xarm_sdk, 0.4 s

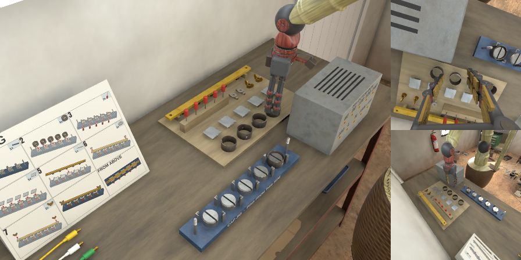R 539 132 973, 0 1 -100, -50 87 1, 62. Base. Camera -99 910 1740, 60 -44 -67, -59 -81 0
arm.set_servo_cartesian([539.2, 132.1, 973.1, 179.7, 0.3, -150.1])
arm.set_gripper_position(402)
base.move(0.0, 0.0, 0.0)

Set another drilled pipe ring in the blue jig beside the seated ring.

arm.set_servo_cartesian([588.0, 73.7, 941.1, 180.4, 0.5, -149.1])
base.move(0.0, 0.1, 0.0)
